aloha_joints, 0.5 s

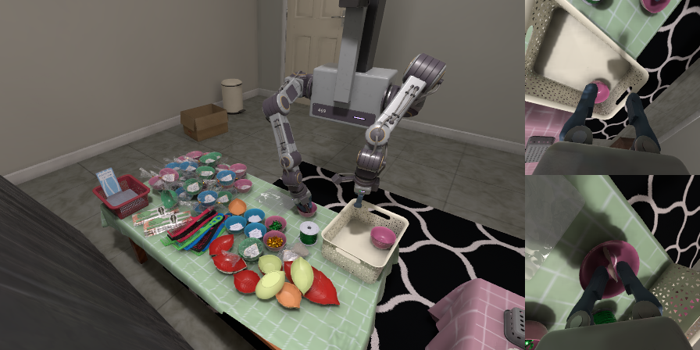R joints 91 -5 32 77 16 -31 133, 319 -12 43, -33 25 -91, -71 57 42, 12. L joints 130 10 16 101 18 -43 -80, 368 192 210, -25 -7 -97, -93 -27 26, 41. Torso joints 183. Base. Camera 1141 328 770, -69 -47 -55, -56 83 -1
[2.261, 0.178, 0.276, 1.771, 0.318, -0.750, -1.397, 0.57, 1.580, -0.093, 0.550, 1.338, 0.272, -0.545, 2.324, 0.17, 0.183, 0.000, 0.000, 0.000]

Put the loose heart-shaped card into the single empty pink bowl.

[2.261, 0.178, 0.276, 1.771, 0.318, -0.750, -1.397, 0.57, 1.592, -0.088, 0.553, 1.351, 0.274, -0.544, 2.326, 0.37, 0.183, 0.000, 0.000, 0.000]
